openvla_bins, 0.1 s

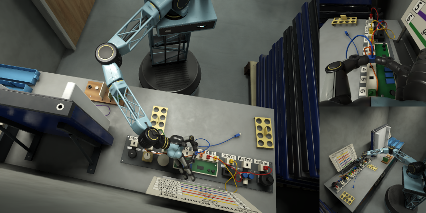R 188 246 1006, 86 36 37, -23 91 -34, 13, tips 0 -21 158, 30 125 157, 0 15 159, -30 126 155. Base. Camera 1140, -3 -37 -93

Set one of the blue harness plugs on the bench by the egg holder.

127 121 124 130 121 131 0 128 128 128 128 128 128 128 128 128 128 128 128 128 128 128
